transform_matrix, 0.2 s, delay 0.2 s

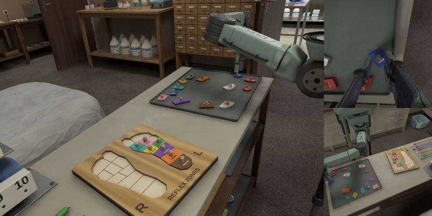R 549 -476 56, 0 0 -100, -4 -100 0, 24. Base. Camera 313 778 503, 43 -77 -47, -89 -46 -7
matrix: 0.999 -0.040 0.000 0.549 -0.040 -0.999 0.000 -0.476 0.000 0.000 -1.000 0.056; gripper: 0.024
base: 0.000 0.000 0.000

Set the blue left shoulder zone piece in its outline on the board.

matrix: 0.999 -0.040 0.001 0.549 -0.040 -0.999 -0.002 -0.476 0.001 0.002 -1.000 0.049
